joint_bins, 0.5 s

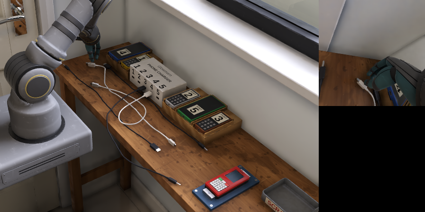R joints 2 45 49 113 75 -23 -99, 414 324 829, 0 0 -100, 73 68 0, 9, tips 13 29 104, 18 51 105, 4 51 105. Torso joints 530. Base. Camera -267 -941 1689, 50 63 -60, 81 -59 5

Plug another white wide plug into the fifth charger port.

129 128 128 130 122 128 133 32 128 127 129 128 128 128 128 128 128 128 128 128 128
